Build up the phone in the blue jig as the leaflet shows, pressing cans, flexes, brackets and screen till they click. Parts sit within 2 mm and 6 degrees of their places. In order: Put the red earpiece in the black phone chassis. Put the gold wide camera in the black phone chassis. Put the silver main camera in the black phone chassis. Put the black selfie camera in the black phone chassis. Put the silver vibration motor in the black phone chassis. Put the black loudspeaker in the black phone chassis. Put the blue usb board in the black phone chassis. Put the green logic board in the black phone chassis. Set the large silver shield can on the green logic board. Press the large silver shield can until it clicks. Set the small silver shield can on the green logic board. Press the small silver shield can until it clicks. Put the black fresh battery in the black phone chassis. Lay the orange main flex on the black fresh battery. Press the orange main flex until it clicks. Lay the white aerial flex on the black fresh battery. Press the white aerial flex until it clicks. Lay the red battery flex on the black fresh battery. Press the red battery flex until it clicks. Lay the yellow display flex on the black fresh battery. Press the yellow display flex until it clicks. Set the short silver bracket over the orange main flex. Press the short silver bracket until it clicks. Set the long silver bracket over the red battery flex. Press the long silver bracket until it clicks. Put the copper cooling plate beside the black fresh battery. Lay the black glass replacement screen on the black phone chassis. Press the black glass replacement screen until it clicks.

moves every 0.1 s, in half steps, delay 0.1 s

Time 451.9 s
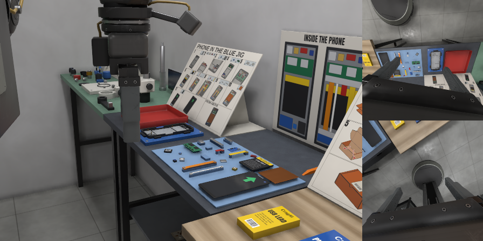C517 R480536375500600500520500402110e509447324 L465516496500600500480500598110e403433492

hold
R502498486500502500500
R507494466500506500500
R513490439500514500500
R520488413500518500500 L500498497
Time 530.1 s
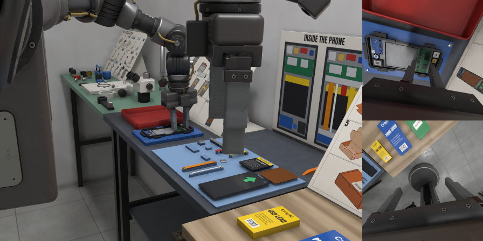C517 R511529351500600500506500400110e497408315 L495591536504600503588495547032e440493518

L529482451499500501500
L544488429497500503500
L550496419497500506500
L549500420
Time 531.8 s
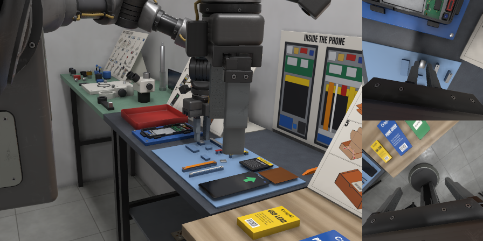C517 R511529351500600500506500400110e497408315 L512592510500600500588500547019e457495511

L500506500
hold
hold
L500498500500500500492
hold
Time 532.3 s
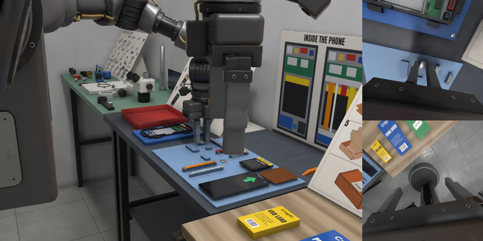C517 R511529351500600500506500400110e497408315 L512593510500600500588500547019e458496511

hold
hold
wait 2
L499490501
L496480507
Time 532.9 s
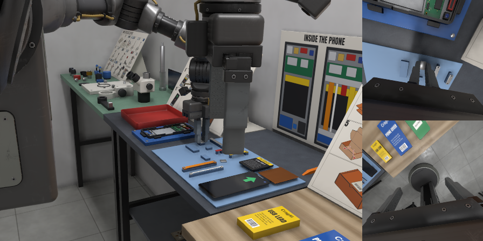C517 R511530351500600500506500400110e497408315 L512593510500600500588500547014e457495511

L484472529503500497500
L470474554503500494500
L455480578503500494500e443482524
L449488591504500493500
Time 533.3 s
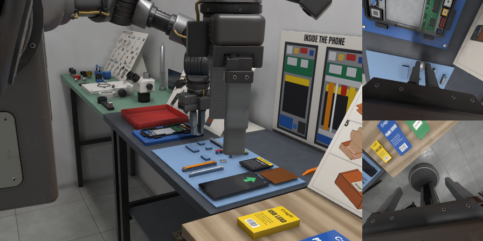C517 R511529351500600500506500400110e497408315 L506588519503600501588497548014e449492515

L449494594504500493500
L449500591504500493500
L458506575504500493500
L466510558
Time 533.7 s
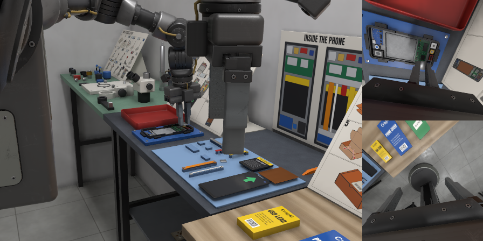C517 R511529351500600500506500400110e497408315 L496587537508600504588491547014e438492518

L480514536503500497500
L490514520
L497510506
L499504501
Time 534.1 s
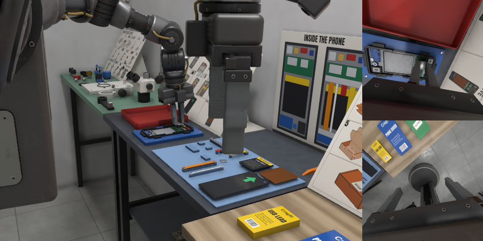C517 R511529351500600500506500400110e497408315 L493590543509599505588490547014e436494519

hold
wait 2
L500504500
L500510500
L500510500
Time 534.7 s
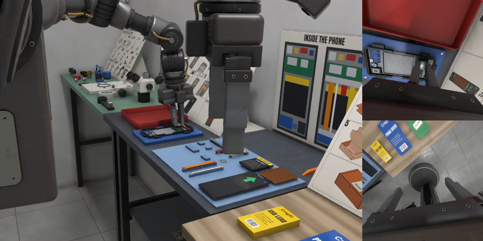C517 R511529351500600500506500400110e497408315 L493591543509599505588490547014e436495519

L500506500
hold
L501502499500500500503
hold
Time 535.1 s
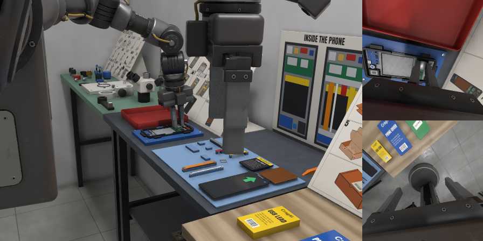C517 R511529351500600500506500400110e497408315 L493592543509599505588490547014e436495519

hold
hold
hold
hold
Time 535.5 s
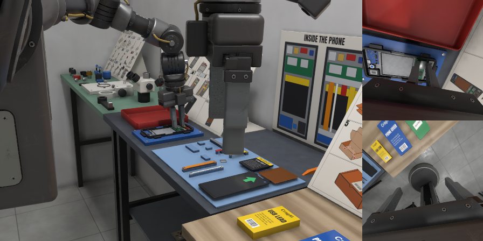C517 R511529351500600500506500400110e497408315 L493592543509599505588490547017e436495519

hold
L499492499
L499484499
L499486501497500506500
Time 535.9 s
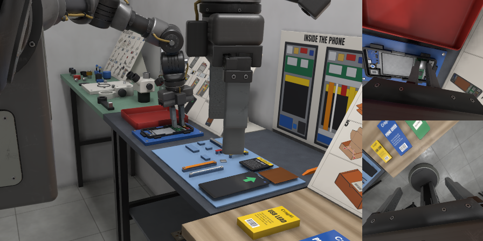C517 R511530351500600500506500400110e497408315 L493591543509599505588490547017e435495519

L499494501495500512483
L500500500493500513500
L500500497493500513500
hold
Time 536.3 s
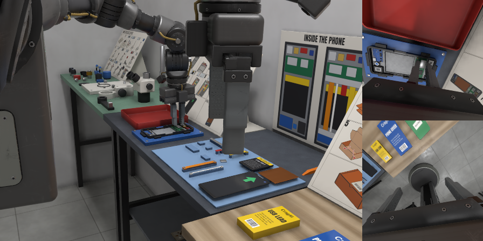C517 R511530351500600500506500400110e497408315 L493590543501600501588499547001e442494517

hold
L497506500
L500512500
L500518500
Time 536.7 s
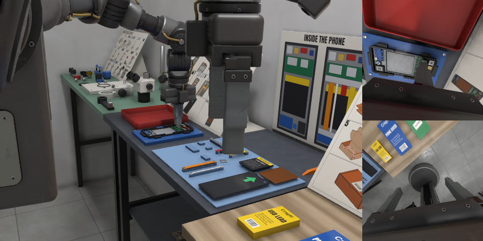C517 R511529351500600500506500400110e497408315 L493591543500600500588500547000e444495517

L500518500
L500518500
L500524500
L500524500
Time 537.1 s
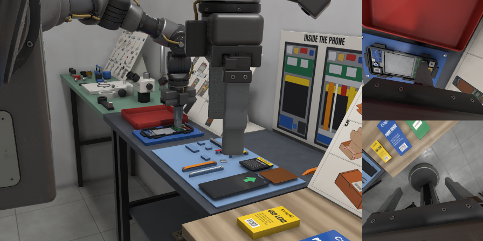C517 R510529351500600500506500400110e497408315 L493592542501600501588499548000e444496516

hold
hold
L500510500
L500496497497498500500e499486501
Re496502496 L510482480497488500500e497480500
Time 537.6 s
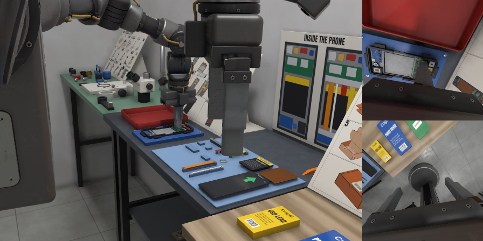C517 R511530351500600500506500400110e498408315 L493592542500600500588500548000e444495516

L521470459500478500519
L528472436500470500500
L535476426500464500500
L538492423500460500500
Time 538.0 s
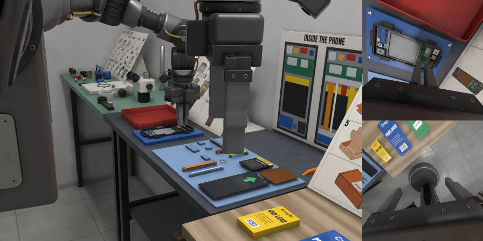C517 R510529351500600500506500400110e497408314 L498587531500600500577500564019e445493516

L541498423500458500500
L538500423499460501500
L536498422499460501500
L538496421500460500500e536502487
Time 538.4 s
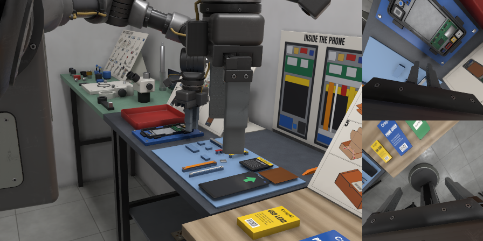C517 R511529351500600500506500400110e497408314 L506587516500600500556500583019e450494514

L538498421500460500500e540502483
L539500422499460499500e540502483
L538504423499460499500e543500477
L538504423500460500500e551496471
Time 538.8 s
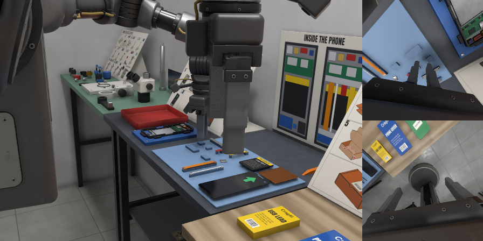C517 R511530351500600500506500400110e497408314 L514587500500600500531500595019e459494510

L538504423500460500500e551502471
L538506423500460500500e551510471
L535510429500462500500e548512468
L530510441499468499500
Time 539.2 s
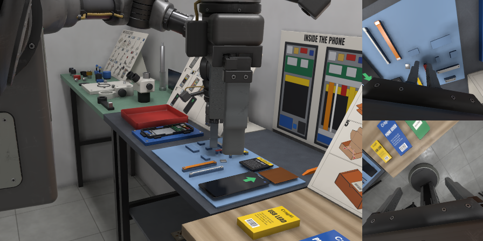C517 R511530351500600500506500400110e497408314 L521588485500600501503499600019e469496504

L522512452499476499500e532502477
L513514471500484500500e526498483
L508512486500492500500e516496488
L503510494
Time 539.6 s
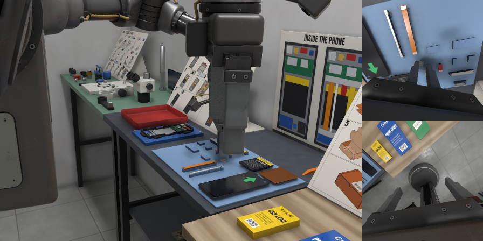C517 R511529351500600500506500400110e497408314 L525591478500600500491500600019e474496500

hold
hold
hold
hold
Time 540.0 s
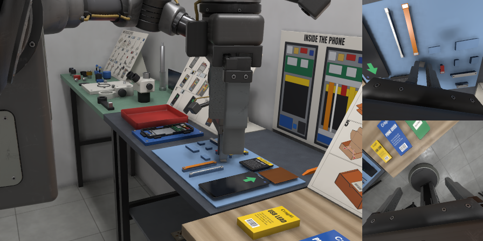C517 R511529351500600500506500400110e497408315 L525591478500600500490500600019e474496500

L501504499
L500512500
L500516500
L500514500
L500510500
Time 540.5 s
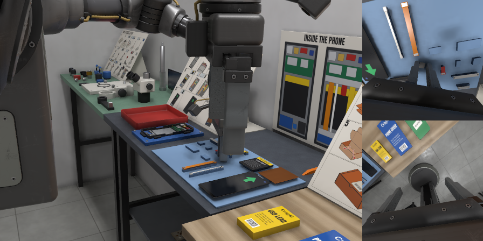C517 R511529351500600500506500400110e497408315 L525594478500600500491500600019e475498500

L499506499
L500504500
L500502500
hold
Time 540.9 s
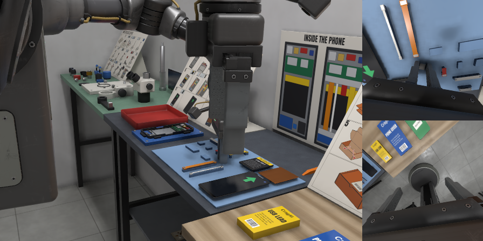C517 R511529351500600500506500400110e497408315 L525595478500600500491500600019e475498499

hold
L500498500500500500493
hold
hold
hold
